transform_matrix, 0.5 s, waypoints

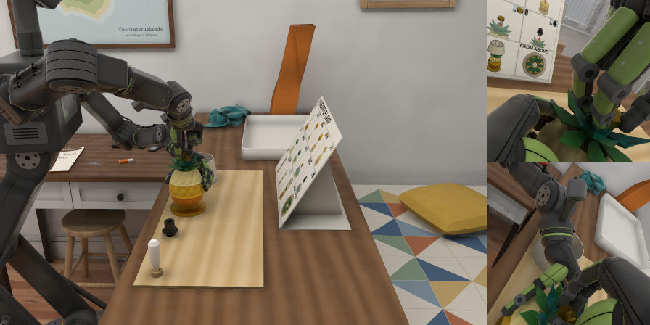R 421 -109 174, 0 1 -100, 24 97 1, 13, tips 26 36 122, 23 62 124, 5 65 125, -10 43 56, -22 42 51. L 426 -107 96, -23 -85 -47, -96 26 0, 92, tips 16 10 124, 22 -96 126, 5 -99 126, -12 -99 122, -28 -93 107. Base. Camera 458 -1341 650, 10 92 -38, 99 -11 -1
right matrix: -0.970 0.243 -0.002 0.421 0.243 0.970 0.010 -0.109 0.004 0.009 -1.000 0.174; gripper: 0.013; thumb: 0.026 0.036 0.122; index: 0.023 0.062 0.124; middle: 0.005 0.065 0.125; ring: -0.010 0.043 0.056; little: -0.022 0.042 0.051
left matrix: -0.121 -0.965 -0.233 0.426 -0.450 0.263 -0.854 -0.107 0.885 0.002 -0.466 0.096; gripper: 0.092; thumb: 0.016 0.010 0.124; index: 0.022 -0.096 0.126; middle: 0.005 -0.099 0.126; ring: -0.012 -0.099 0.122; little: -0.028 -0.093 0.107
base: 0.000 0.000 0.000

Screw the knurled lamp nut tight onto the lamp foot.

right matrix: -0.970 0.245 0.003 0.429 0.245 0.969 0.007 -0.111 -0.002 0.008 -1.000 0.178; gripper: 0.026; thumb: 0.023 0.026 0.123; index: 0.024 0.071 0.125; middle: 0.005 0.072 0.125; ring: -0.010 0.042 0.057; little: -0.021 0.041 0.052
left matrix: -0.118 -0.967 -0.227 0.427 -0.452 0.255 -0.854 -0.106 0.884 0.002 -0.468 0.094; gripper: 0.078; thumb: 0.014 -0.019 0.128; index: 0.020 -0.074 0.126; middle: 0.005 -0.088 0.126; ring: -0.011 -0.093 0.123; little: -0.028 -0.093 0.108
